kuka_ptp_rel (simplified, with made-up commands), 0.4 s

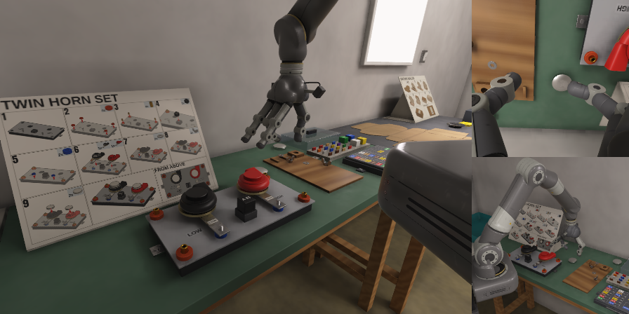R joints 4 31 27 109 -32 52 -100, 545 163 130, -1 0 -100, -50 86 1, 66, tips 0 -56 176, 30 125 157, 0 34 162, -30 125 156. Torso joints 759. Camera -110 383 327, 93 -11 -36, -11 -99 0

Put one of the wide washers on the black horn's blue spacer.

PTP_REL {A1 6.54, A2 5.17, A3 -1.81, A4 -8.72, A5 -1.66, A6 4.03, A7 -11.77}
GRIP(38.9)
SET_thumb({thumb_x 0.0, thumb_y 14.7, thumb_z -15.7})
SET_middle({middle_x 0.0, middle_y -7.7, middle_z 0.2})
